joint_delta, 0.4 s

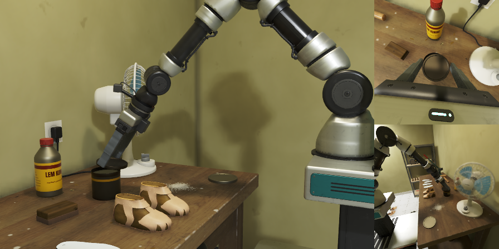R joints -3 36 11 103 -34 9 -150, 650 131 996, 53 11 -84, 22 -98 0, 92. Torso joints 266. Camera -40 1036 1256, 43 -89 -14, -90 -44 0

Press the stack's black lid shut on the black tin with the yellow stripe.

R478529486467496503512490
